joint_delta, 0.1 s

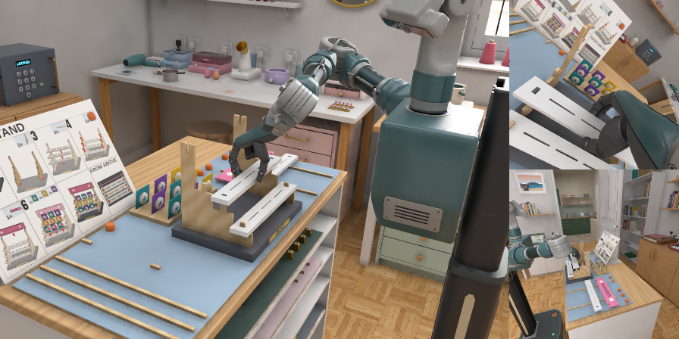R joints 106 31 -97 132 66 -90 101, 424 0 146, -1 -2 -100, 100 0 -1, 38, tips 15 21 124, 24 74 125, 6 74 125, -10 42 56, -22 42 51. Torso joints 621. Base. Camera -57 938 624, 41 -82 -40, -89 -46 4

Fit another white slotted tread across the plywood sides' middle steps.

R498502498500497502498485t503531490i498483496m499484495r500500500l501500500 B500500500
